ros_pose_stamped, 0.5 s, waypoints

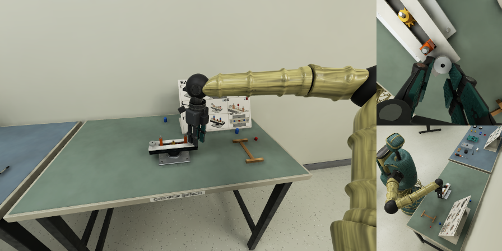R 635 -184 95, 0 0 -100, 49 -87 0, 29. Head -14 32. Camera 137 -22 487, 82 -21 -53, -24 -97 0
pose: {position: {x: 0.6352, y: -0.1845, z: 0.0949}, orientation: {x: 0.967, y: 0.255, z: 0.000, w: 0.002}}
gripper: {position: 0.0291}
head: {pan: -0.247, tilt: 0.556}

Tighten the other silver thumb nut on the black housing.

pose: {position: {x: 0.6419, y: -0.1905, z: 0.0946}, orientation: {x: 0.881, y: 0.472, z: 0.000, w: 0.002}}
gripper: {position: 0.0339}
